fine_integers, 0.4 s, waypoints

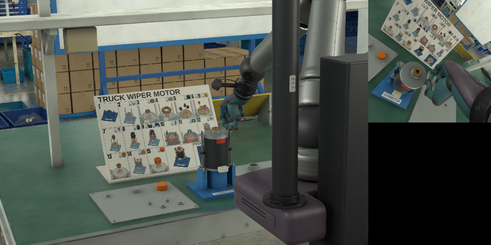R 563 -31 179, 1 0 -100, 100 2 1, 0, tips 18 36 106, 19 57 108, 6 44 67, -9 40 59, -21 40 53. Base. Camera -1074 770 662, 90 -36 -24, -38 -93 -3
56254,-3106,17865,21897,22384,171,0,1758,3650,10582,1860,5715,10778,633,4394,6661,-943,3995,5889,-2117,4048,5336,0,0,0

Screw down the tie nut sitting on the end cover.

56010,-3023,17799,27660,14498,47,0,1965,4938,9887,2146,4305,9979,636,4496,6265,-1043,4095,5689,-2117,4148,5136,1,-12,1
